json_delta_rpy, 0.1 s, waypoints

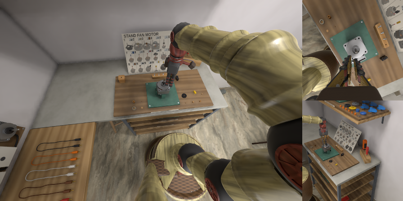R 431 95 184, 0 1 -100, 96 -29 -1, 7. Camera 39 194 677, 47 2 -88, 3 -100 0

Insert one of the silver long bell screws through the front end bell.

{"arm": {"position": {"x": -0.9, "y": -0.1, "z": -6.5}, "grip": 0.00}}
